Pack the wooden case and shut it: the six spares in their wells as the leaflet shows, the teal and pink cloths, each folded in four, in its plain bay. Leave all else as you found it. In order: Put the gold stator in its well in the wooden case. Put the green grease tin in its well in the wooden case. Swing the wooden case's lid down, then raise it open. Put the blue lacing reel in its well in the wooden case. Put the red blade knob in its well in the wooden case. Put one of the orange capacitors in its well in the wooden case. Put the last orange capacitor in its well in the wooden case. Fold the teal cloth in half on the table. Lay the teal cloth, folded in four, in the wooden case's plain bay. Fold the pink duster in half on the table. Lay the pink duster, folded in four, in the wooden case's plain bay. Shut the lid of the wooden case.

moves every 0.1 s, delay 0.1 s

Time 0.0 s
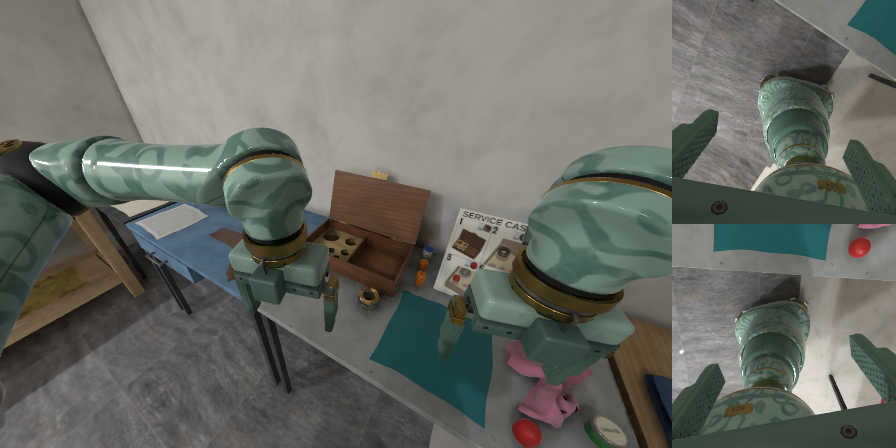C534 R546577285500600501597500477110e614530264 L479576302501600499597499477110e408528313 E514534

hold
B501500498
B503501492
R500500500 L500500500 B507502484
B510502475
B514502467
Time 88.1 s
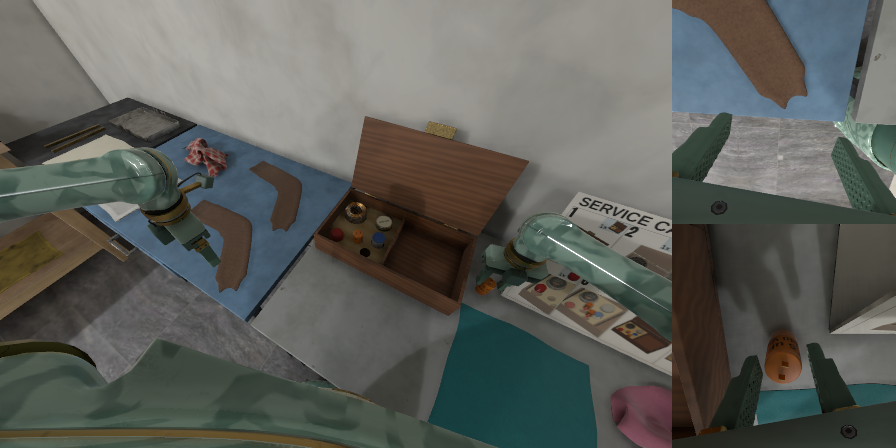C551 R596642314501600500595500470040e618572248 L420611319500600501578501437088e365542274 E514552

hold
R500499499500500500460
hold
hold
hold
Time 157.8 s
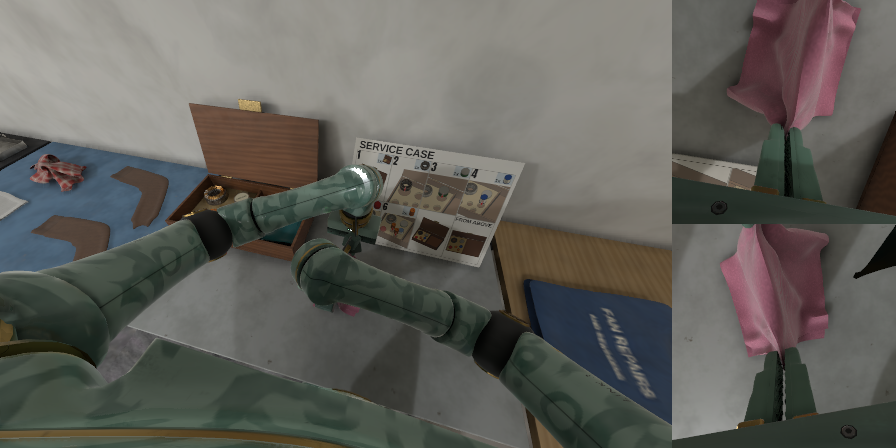C551 R496624300506597523597501474004e559593272 L504625329499600496403500526003e437582310 E514552

R508468506498483498500e518457528 L490467505498483499500
R508473507498483498500e514467518 L489473505498482499500
R507479509499482498500e513476511 L489479506499482498500
R507482510499482498500 L490482506499482498500
R507483510499482498500 L490483506499481498500
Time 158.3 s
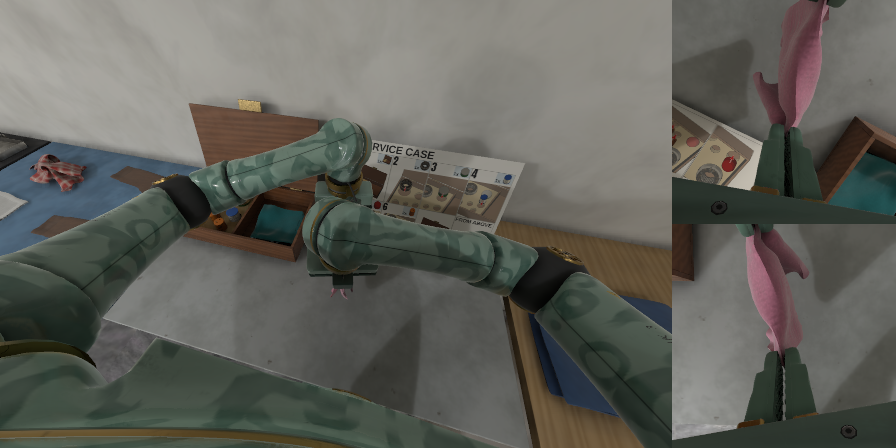C551 R500608304501597523600497505004e568573285 L499608332503600493400503495003e430570316 E514552

R507484510499482498500 L489484507499481498500
R507485511500482498500 L489485507500482498500
R505486512500481498500 L488486508500482498500
R504488514500482498500 L488488508500482498500
R503489516500482498500e501496501 L487489509500482498500
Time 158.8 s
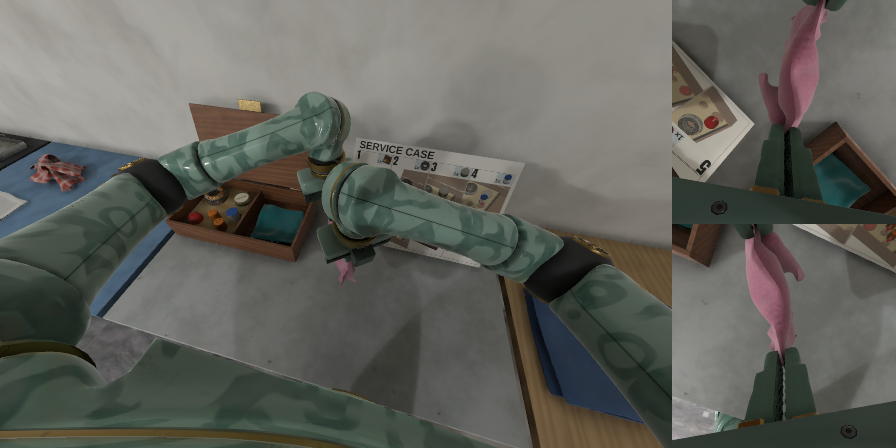C551 R503600310497597522592494539004e571570286 L493600336510599495408507462003e421563317 E514552

R501490518501482498500e499497502 L487490510501482497500
R500492520502482497500e494502501 L487492511502482497500
R498494522502482497500 L486494511502482497500
R496495524502482497500 L485495512502483497500
R496496525503482497500e487503501 L485496512502483497500
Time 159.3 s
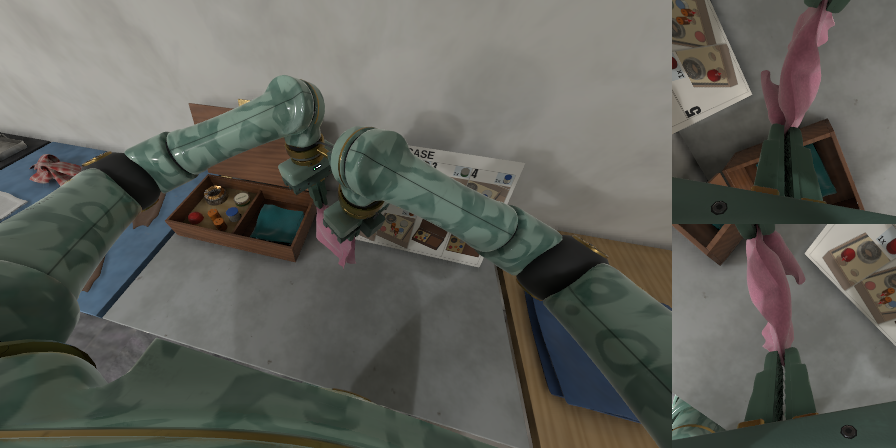C551 R504595320494597523574489567004e569570286 L486595341515599501427512433003e413560315 E514552

R495496526503482497500e489499502 L484496513503482497500
R494496527503482497500e487499502 L484497513503482497500
R494496527504482497500 L484497513503483497500
R494497527504482498500 L484497513503483497500
R495498526503483498500 L484497512503483497500
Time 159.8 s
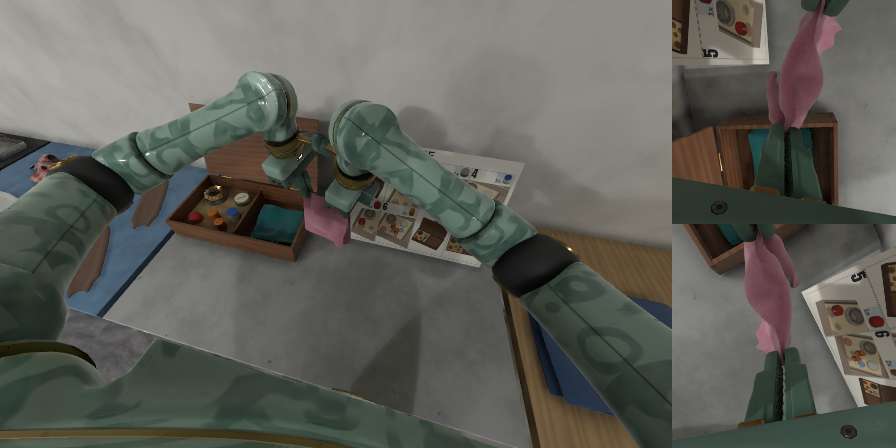C551 R501593334492596525547482586004e561570287 L477593348519598511452519414003e404559312 E514552

R495498523503485497500 L486497511502484497500
R496498517503488498500 L490498508502488498500
R497498512502492499500 L493498506502492499500e496503497
R499498506 L497499502
R499499501501499500500
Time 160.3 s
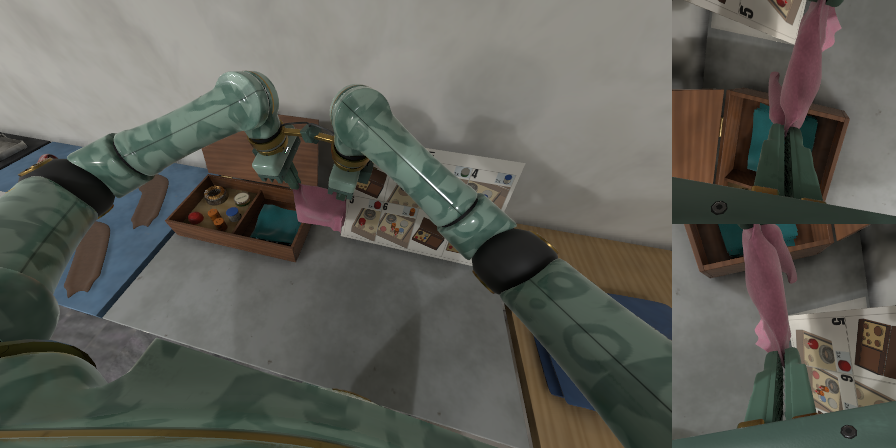C551 R499593345489596526524477594004e555568288 L471592354519596520476524406003e399559309 E514552

R500499500 L499499500500500500500
hold
hold
L501500499 B500504500
B500514500
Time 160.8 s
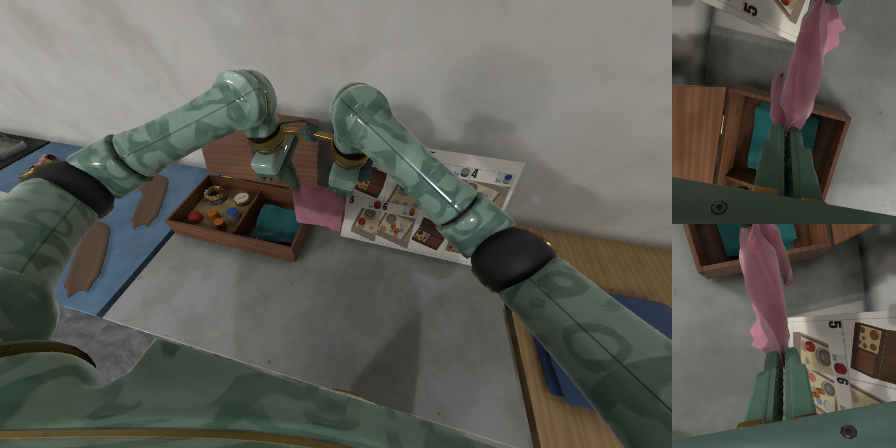C551 R499592346489596527523476594004e555568288 L470592354519596520477524406003e399559309 E514552

B500525500
R496500500 B500535501
B499542501
B499546501
B499547501
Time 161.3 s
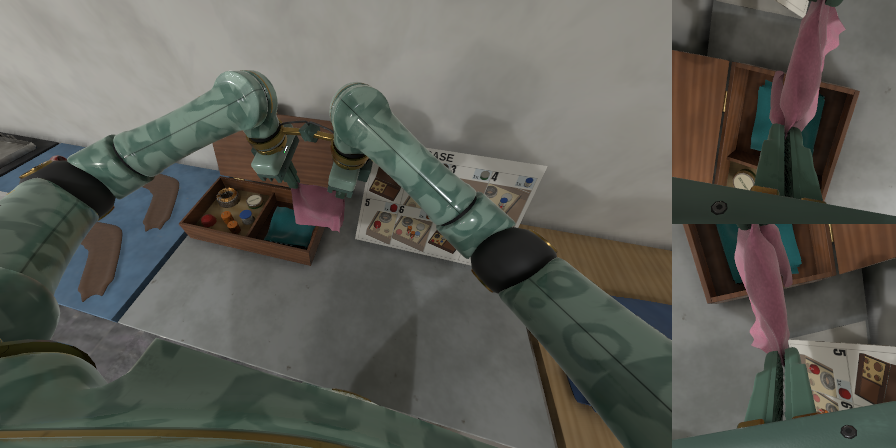C551 R498592346489596527523476594004e554568288 L470592354519596520477524406003e399559309 E514552

B500545501
B500541501
B500533501
L501499499 B500522500
B500511500
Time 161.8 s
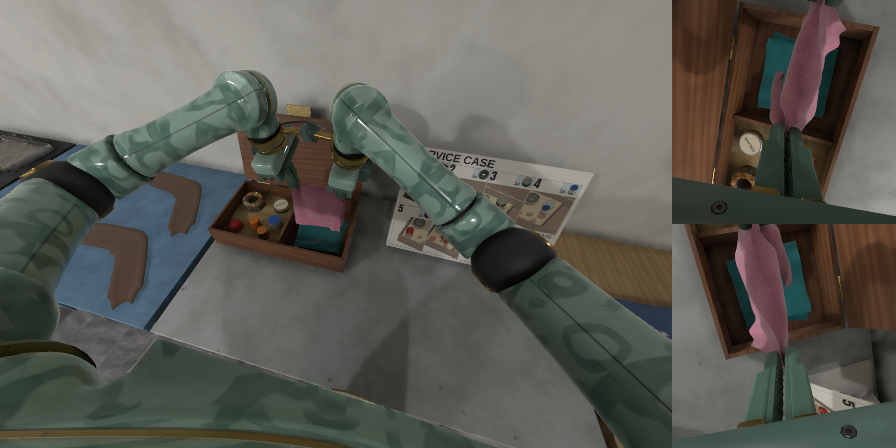C551 R499592346489596527523476594004e555568288 L471592354520596520477524406003e400559309 E514552

hold
hold
hold
hold
hold
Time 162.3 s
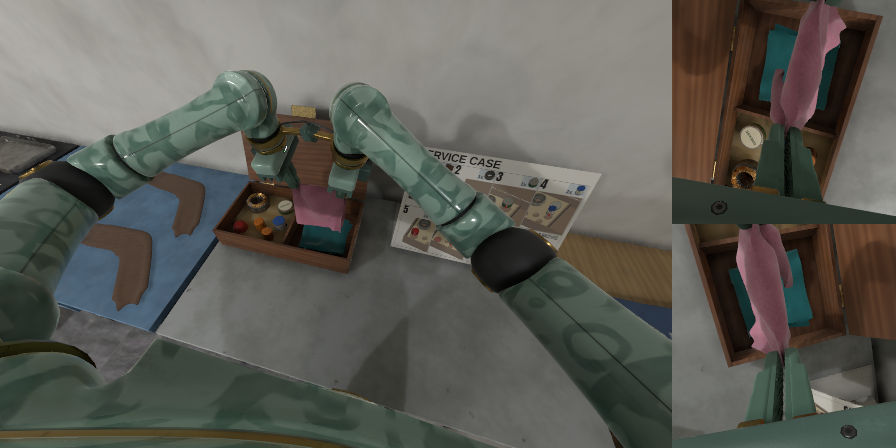C551 R498592346489596527523476594004e554568288 L470592354519596520477524406003e399559309 E514552

hold
hold
R503502510502500499500 L503502510502500499500
R506505522505500499500 L506505522505500499500
R510509536508500498500 L510510536507500498500
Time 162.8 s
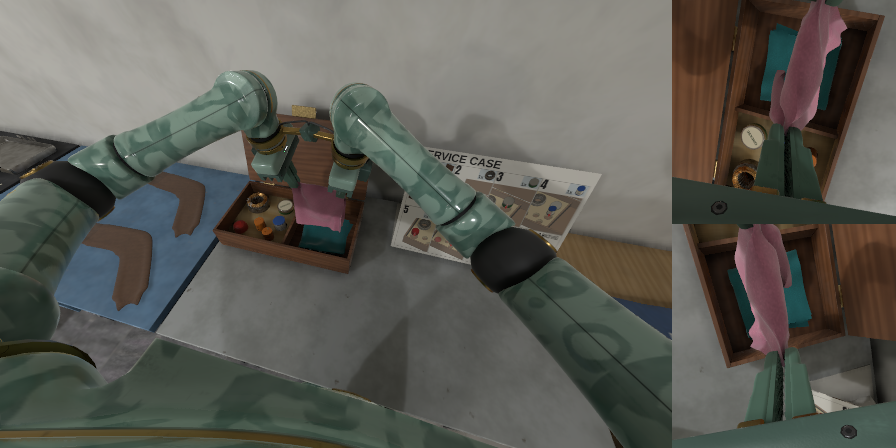C551 R499593349490595529523474594004e554568289 L471593357520595522477526406003e401560310 E514552

R513512546510500498500 L512513546510500498500
R513517546511500498500 L512518546510500497500
R512523541510500498500 L511524541510500497500
R509530533509500498500 L509531533509500498500
R507533523507500498500 L506534523507500498500
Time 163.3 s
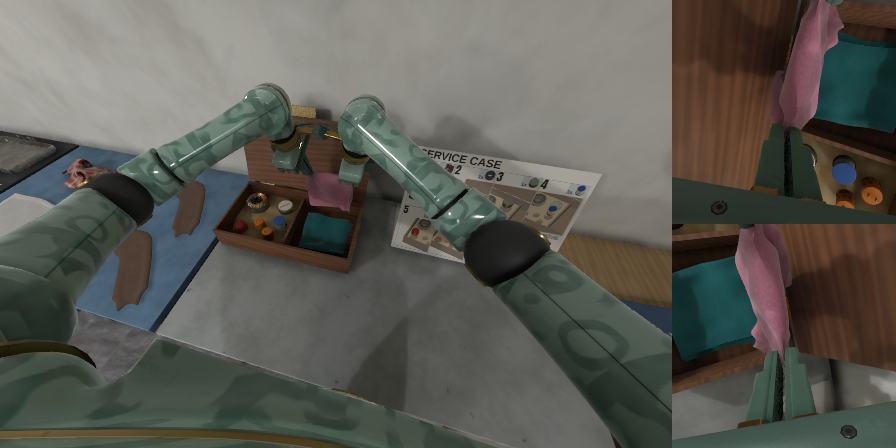C551 R505603371493590543522459589004e549565289 L476603379524590536478541412003e412569311 E514552

R502531505 L502531505
R497526489 L497526488
R495523478500500501500 L494522477500499500500
R493520473498500501500 L493519472498499501500
R493522471497500501500 L493521471497500501500
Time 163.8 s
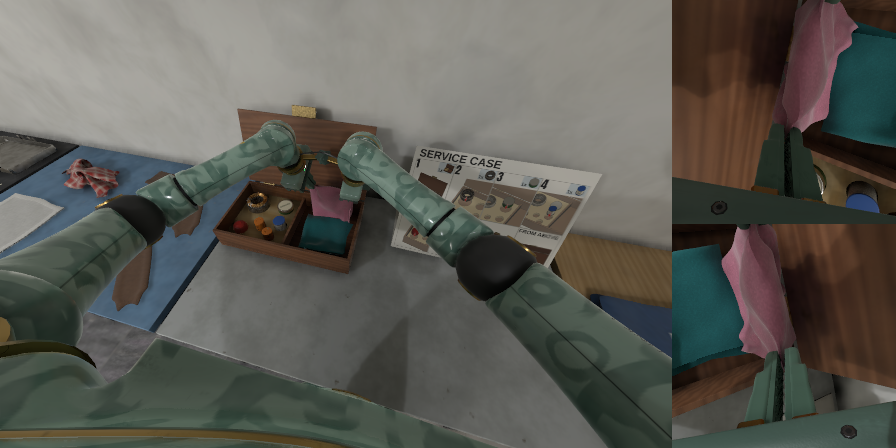C551 R504616370494588547522455587004e551572286 L476616378524588540479545413003e410575307 E514552

R492523471497500501500 L493523471496501500500
R492525472496500501500 L492525472496500501500
R493526472496499501500 L493525472496500501500
R493527472496499501500 L493526471496500501500
R493526472496500501500 L493526471496500501500
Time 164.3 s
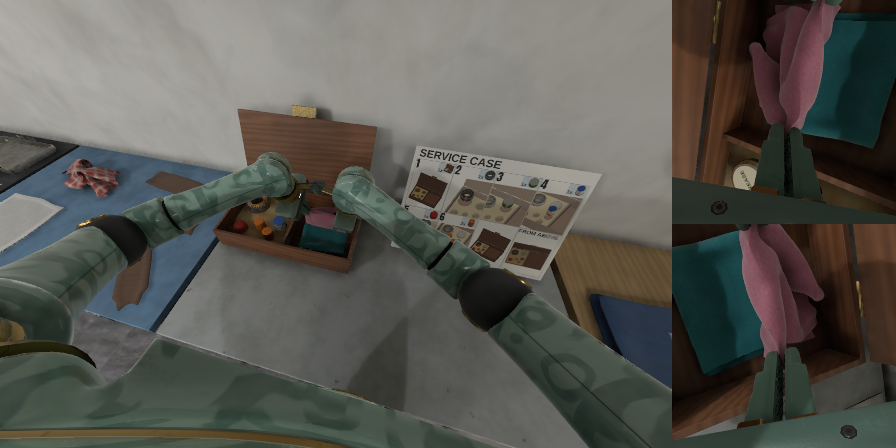C551 R501629355492591542522461589004e554583280 L472629363523591534478539411003e403580300 E514552

R494524474495500501500 L493524474496500501500
R494522476494500501500e501509492 L494522476494500501500
R495518480493500501500 L495518480493500502500
R496514484493500502512 L496514485493500502513
R497508491 L498508491495500501500
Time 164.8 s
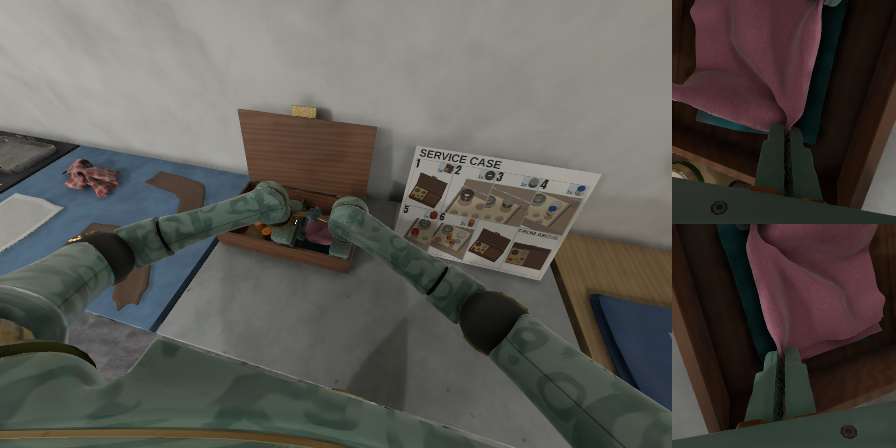C551 R498642341490594532523471593004e555591274 L469642349520595525478529407003e399583295 E514552

hold
R500499499499500500500
hold
R500499500
R500498500 L500498499
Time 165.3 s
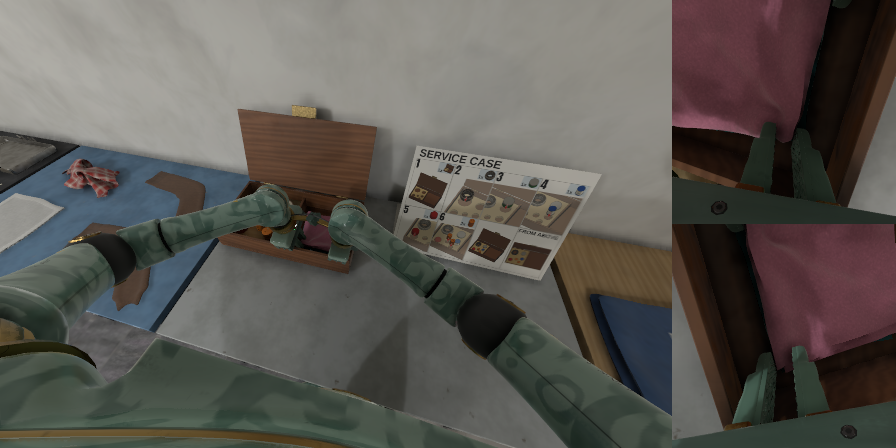C551 R497644340489595529523474594016e554591274 L469644348520596522477526406016e399583295 E514552

R499491497499500500500 L499491497499500501500
R499482495497500501500 L498482496497500501503
R500471495494500502500 L498470496494500502500
R502462495492501502504 L497461497492500502504
R511459491491503502500 L498456501492497500500
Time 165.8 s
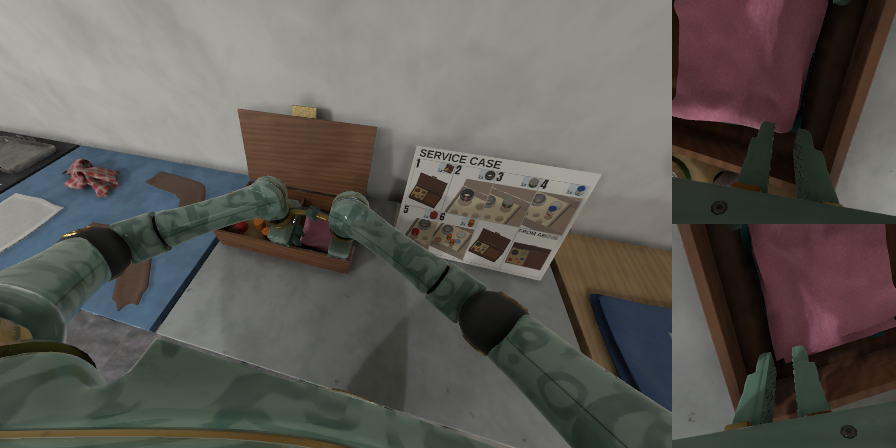C551 R497637338488596524523479595016e555589275 L468637347518597517477521405019e398580297 E514552

R523463486491505502500 L499455505494494498505
R536475480494508501500 L501461509498490496500
R545489476496510500500 L502471512501488494506
R550497474497511499500 L502478514503486492500
R551499474497511499503 L502479514503486491505
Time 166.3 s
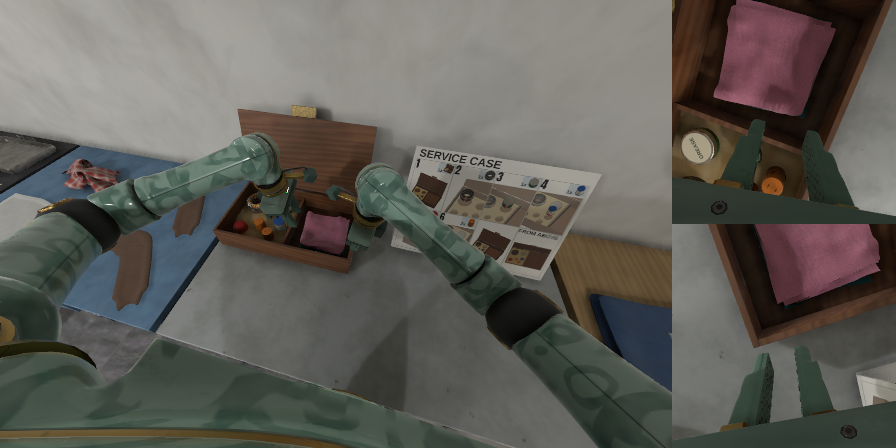C551 R514621329488598514536491593020e572589273 L468615350523596514493516402034e396570302 E514552

R551499474497511499500 L502479514503486492500
R550498474497511500500 L502479514504486492505
R550499474497512500500 L501479514504486492500
R550499474497512499500e541495472 L501479514504487492506
R550499474497511499500e539493469 L501479515504487492500
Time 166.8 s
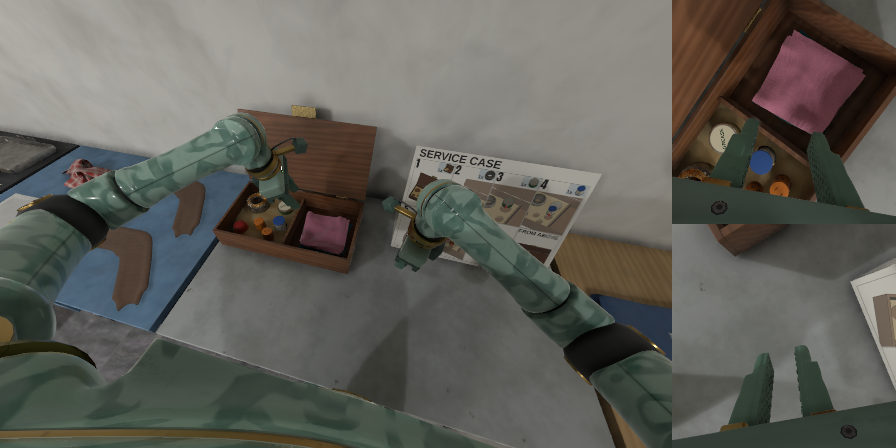C551 R538620317491599513552494585020e592589263 L468605357531591526519521404044e393568302 E514552

R550499474497511500500e538491467 L501479514504486492505
R551498474497512500500e536489465 L501478514504486492500
R550498473497512499500e533487463 L501479514503487492505
R550499473497512499500e531484461 L501479515503486492500
R550499473497511500503e529482459 L501479514504486492506
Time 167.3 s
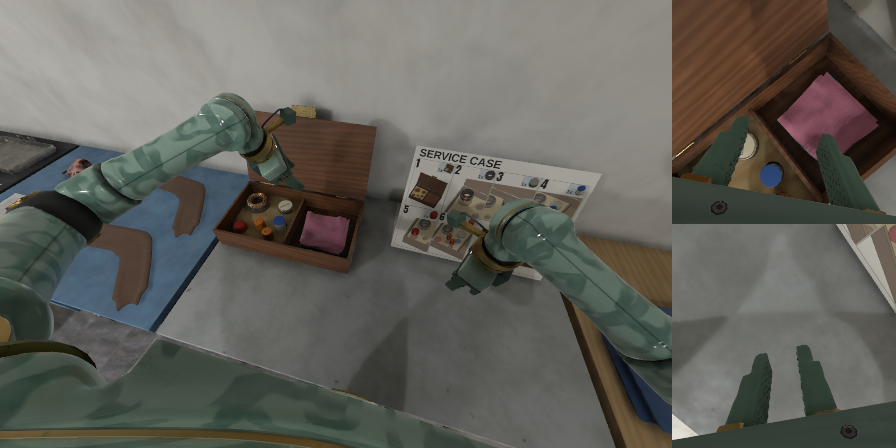C551 R564619304494599511569496573023e612584245 L469594365536584541545522414060e393566302 E514552

R550499474497511500500e526480458 L501478514504486492500
R550498474498511499500e523477459 L500478514504486492505
R550498474498511499500e520473459 L500479514504486492500
R550498473497512500500e518469460 L500479514504487492505
R550498473498512500500 L500478515504487492500
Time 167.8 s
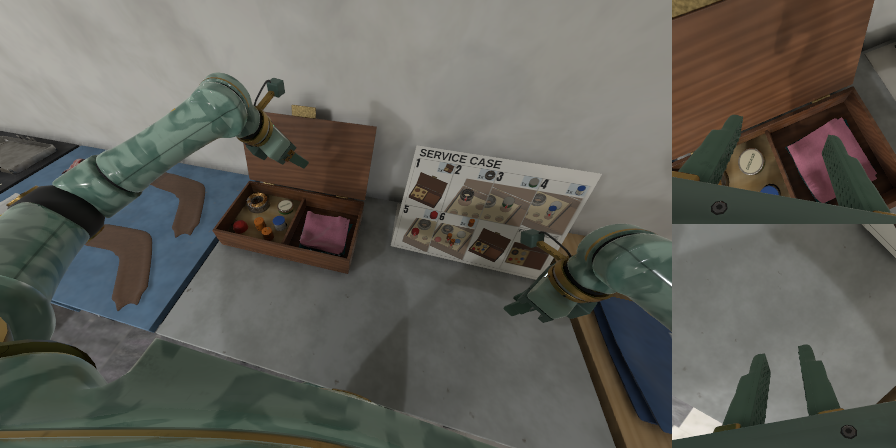C551 R591618290497600508582498557026e625572223 L469583373535576555569519430071e394565303 E514552

R550499473498511499503 L500478515504486492505
R551498473498511499500 L499478514504486492500
R550498472498512499500 L499479514504486492506
R550497473498512499500 L499478514504486492500
R550497474498511499500 L499478514504486492505
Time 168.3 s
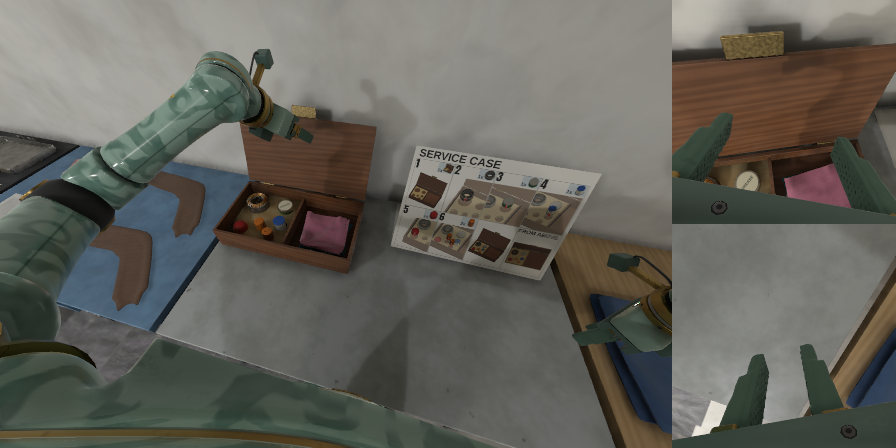C551 R617618277499600504592500539029e632547206 L469571381530566569586511451087e397564306 E514552

R550496474498511499500 L499478514504486492500
R547496475498511499500 L499479513504487493500
R537497480499508499500 L500484510503490494500
R525499486499506500500 L499489507502493496500
R512499493 L499494503
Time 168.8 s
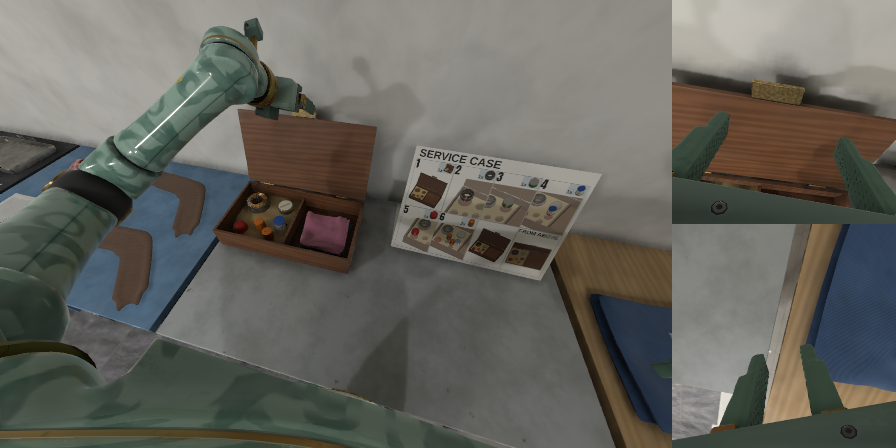C551 R641617265500600501598500522029e631524204 L468561388521558578596501473092e403563310 E514552

L499498501500499500503
hold
R499500499 L500500499
hold
hold
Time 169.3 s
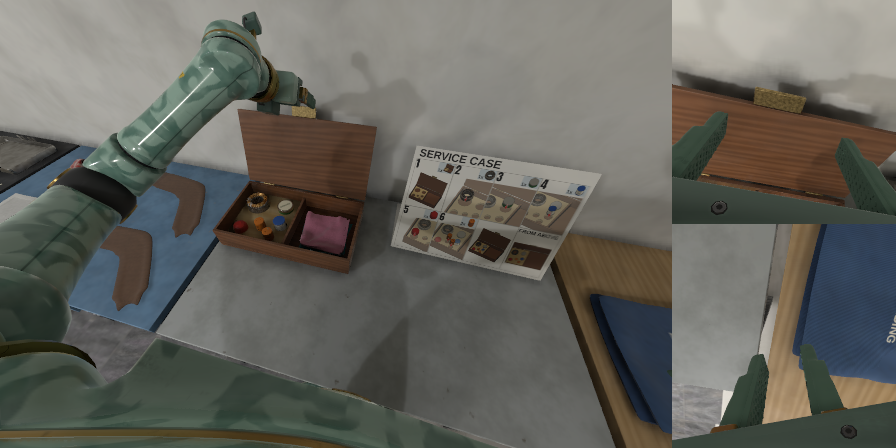C551 R644616263500600500598500519029e631523204 L468559389519558579597500476095e404563311 E514552

hold
hold
L501504506
L502509514501500500497
L503516524
L504520530500500499497
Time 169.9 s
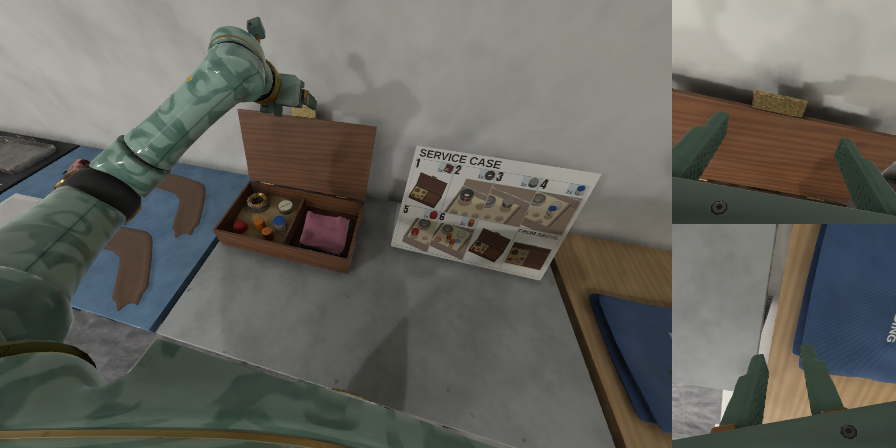C551 R644616263500600500598500519029e631523204 L469563395519557580597500476092e406564312 E514552

L504519529
L504516525501500500496
L504513520
L505512518
L504511516
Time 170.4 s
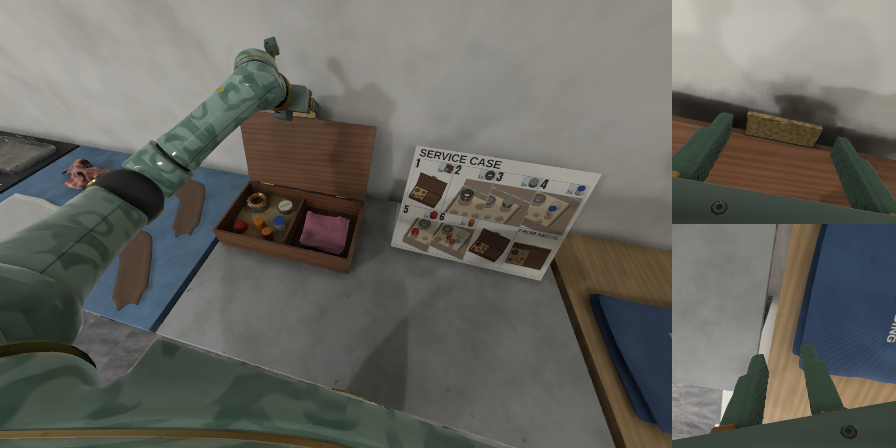C551 R644616263500600500598500519029e631523204 L470571407520557580597500476087e413566313 E514552

L503509512
L502504506
L501500502500500500497
hold
L500499499500500500483
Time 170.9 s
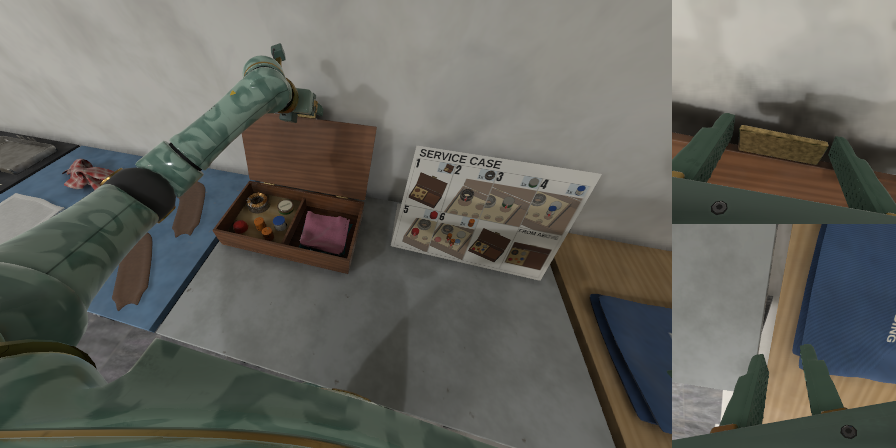C551 R644616263500600500598500519029e631523204 L471575411520557580597500476084e417566315 E514552

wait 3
L500499499500500500496
L499499498
L497497489499500500500
L494496478498500500500
L492495468496501501500
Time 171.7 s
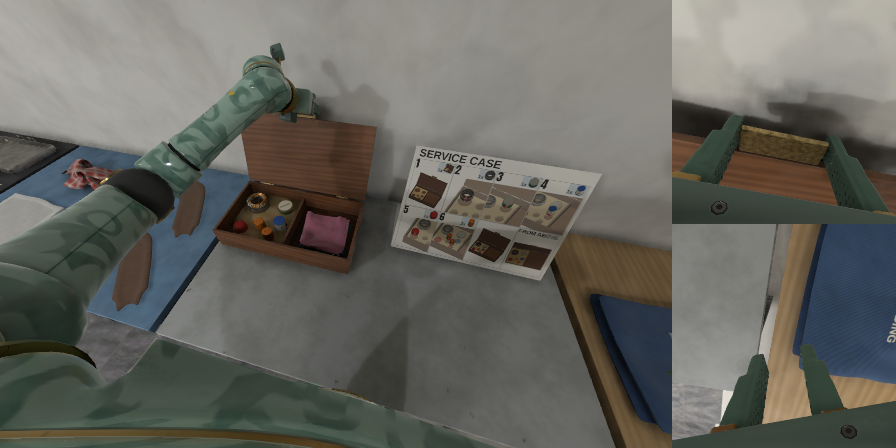C551 R644616263500600500598500519029e631523203 L471574409519557580597500477070e415566314 E514552

L491496464495501501500
L492498472
L495499480498500501500
L494500479497500501500
L493501473496500501500
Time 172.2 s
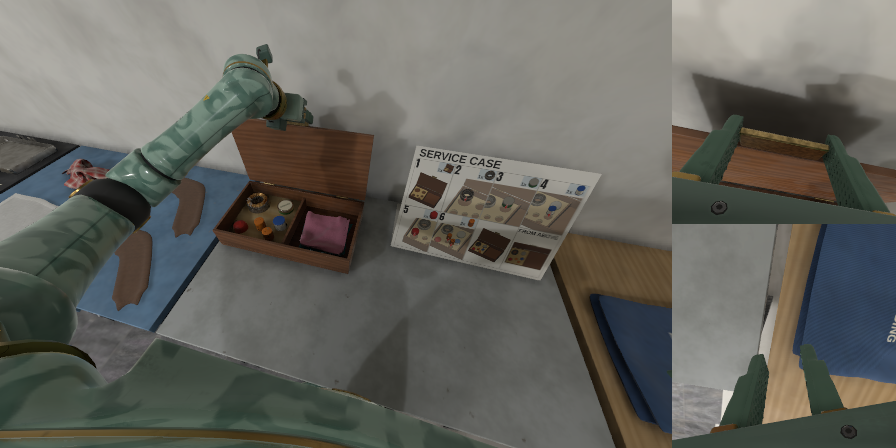C551 R644616263500600500598500519029e631523204 L467572394519562576597499477070e405568309 E514552

L493502475497500501500
L494502480498500501500
L494503479497500501500
L493505475497500501500
L493506476497501501500
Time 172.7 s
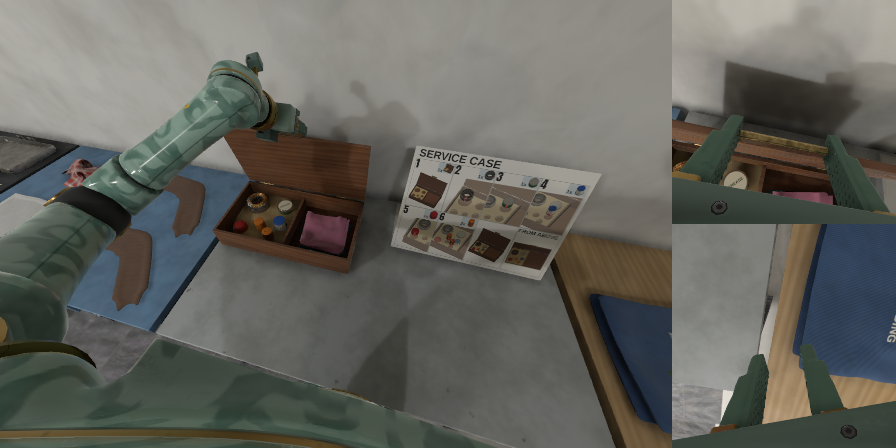C551 R644616263500600500598500519029e631523203 L464574381518565573597500476070e398568305 E514552

L494505480497500501500
L494506480497500501500
L493508478497500501500
L493509478497500501500
L493509479497500501500
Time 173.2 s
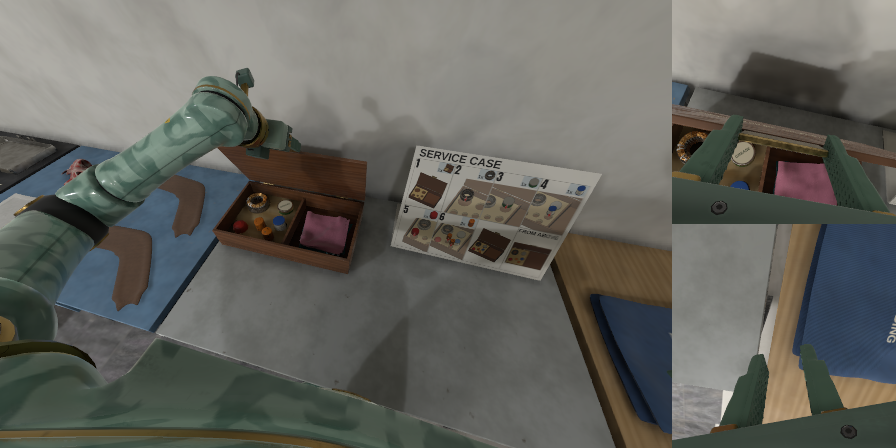C551 R644616263500600500598500519029e631523203 L462578371517568571597500476070e393568301 E514552

L494510481
L494510481497500500500
L494512480497500501500
L493513480497500501500
L494513481497500501500
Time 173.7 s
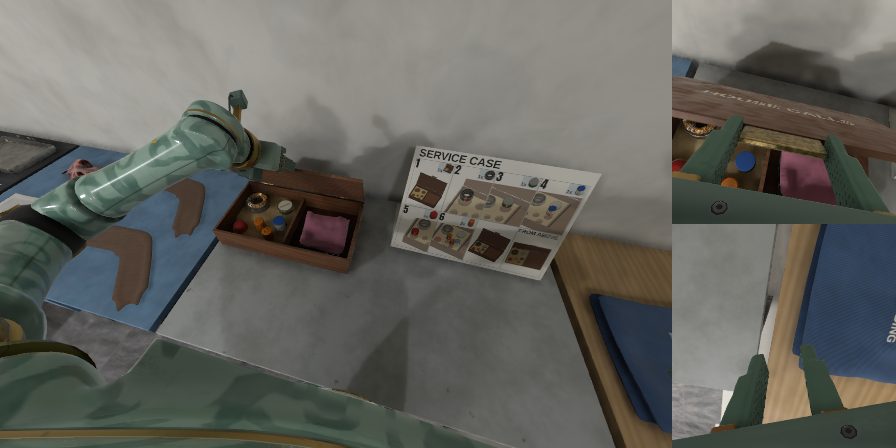C551 R644616263500600500598500519029e631523204 L459584360517572568597500476070e387568296 E514552

L495512485497500500500
L494516483497500500500
L494518481497500501500
L495517484
L496514487498500500500
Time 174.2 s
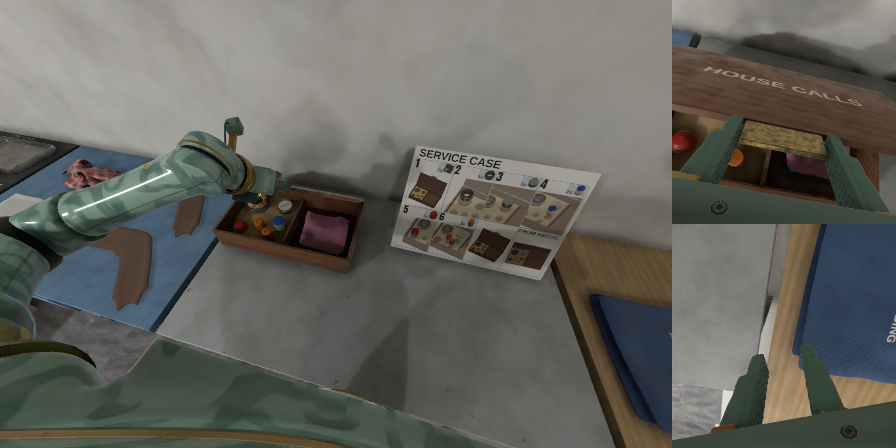C551 R644617263500600500598500519029e631523204 L457592351516575564597500476070e383569291 E514552

L495518486497500500500
L495522484496500500500
L496520486497500500500
L497516490498500500500
L497519489497500500500
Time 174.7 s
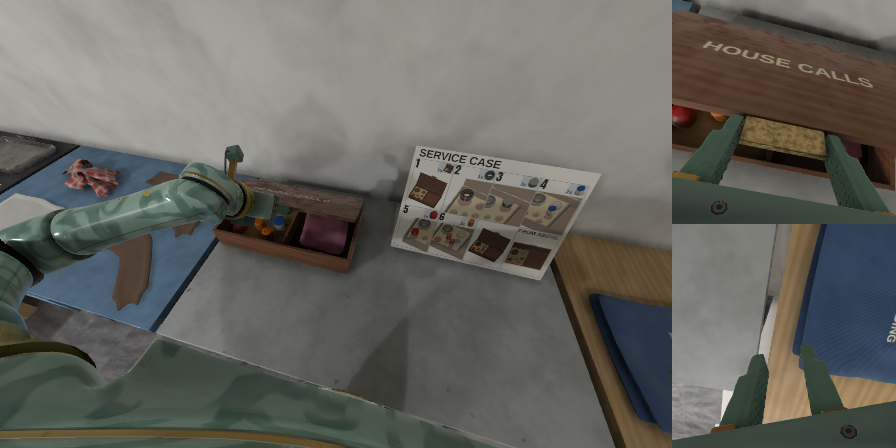C551 R644616263500600500598500519029e631523204 L455602344515578561597500476070e380570286 E514552

L496525487496500500500
L497522489497500500500
L498517493497500500500
L498519493497500500500
L498525492497500500500e498503495
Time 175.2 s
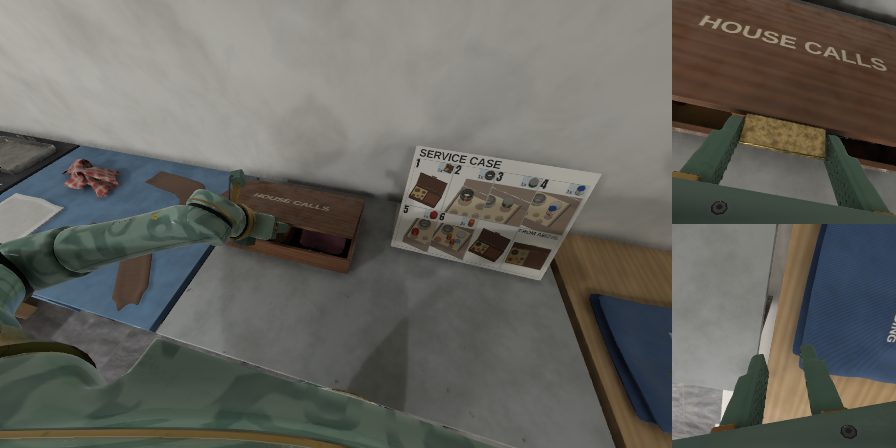C551 R644616263500600500598500519029e631523204 L454614338514581558597500476070e378573282 E514552

L498530492496500500500
L498529493496500500500
L499524494497500500500
L499518496497500500500
L500514497
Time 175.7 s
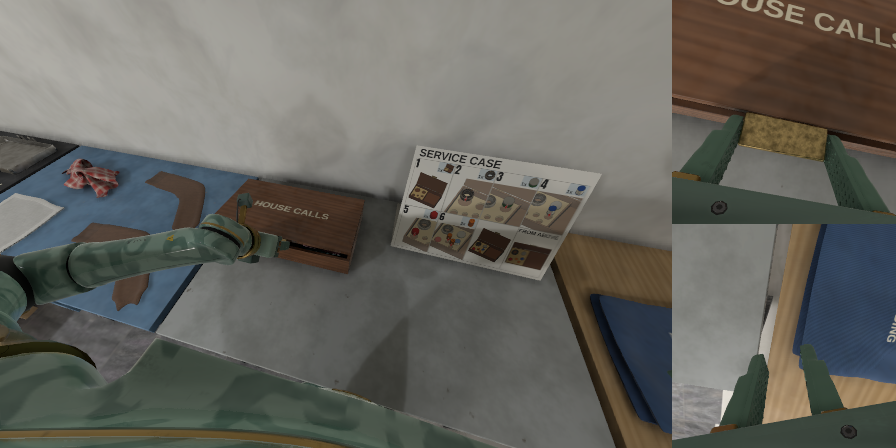C551 R644616263500600500598500519029e631523204 L453627335513583554597500476070e379576279 E514552

L500511497498500500500
L500506498
hold
hold
hold
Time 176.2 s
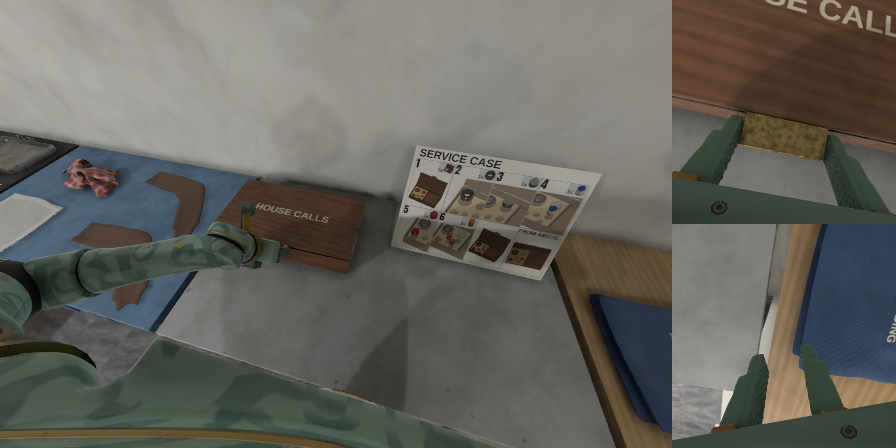C551 R644616263500600500598500519029e631523204 L453632334513584553597500476070e379578278 E514552

L500500498
L500502499
L500504499
L500504499
L500505499
L500504499
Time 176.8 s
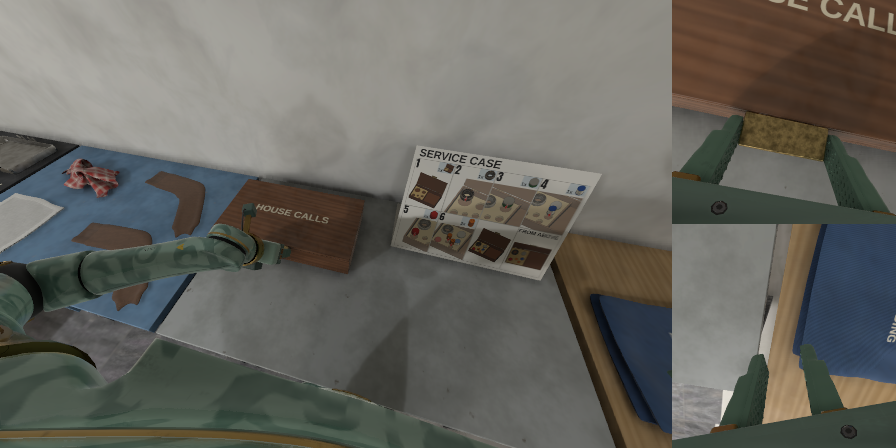C551 R644616263500600500598500519029e631523204 L453634335513584553597500476070e380578278 E514552

L500500499
hold
hold
hold
hold
hold
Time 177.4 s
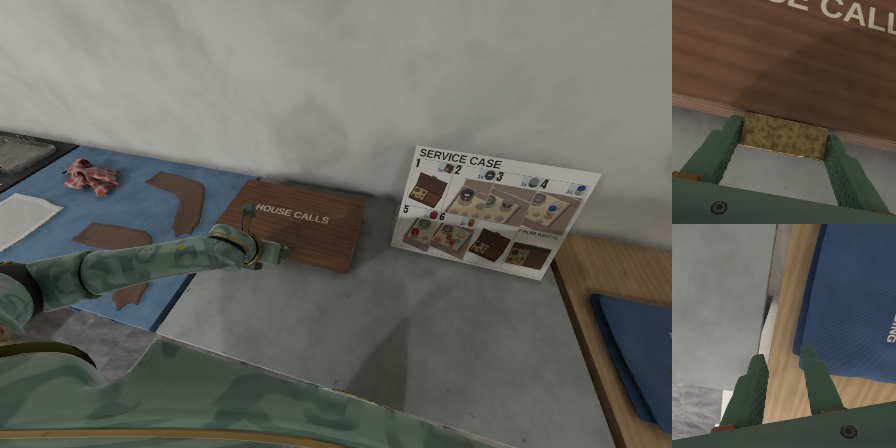C551 R644616263500600500598500519029e631523204 L453634335513584552597500476070e380578278 E514552

L500500499499500500518
hold
hold
L500499500
L500496498
L498488493
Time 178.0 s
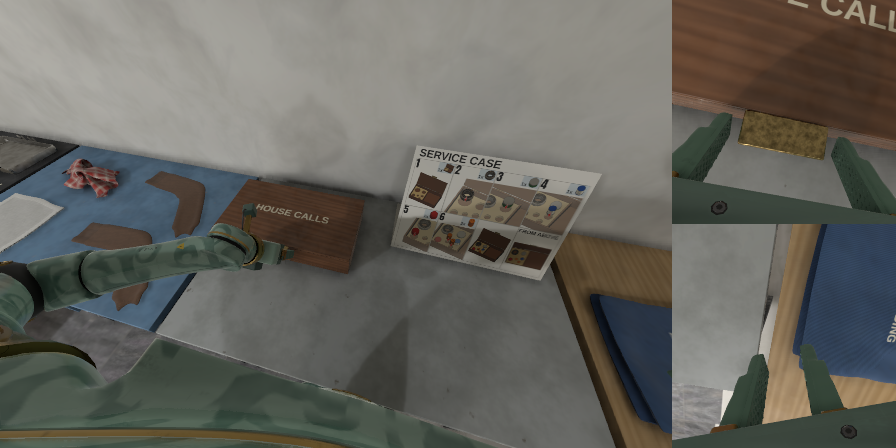C551 R644616263500600500598500519029e631523204 L453634334513585552597500476088e380578278 E514552

L496480488
L494474484497502501500
L493472484493504503500
L492474486488506505500
L492476488486507506500
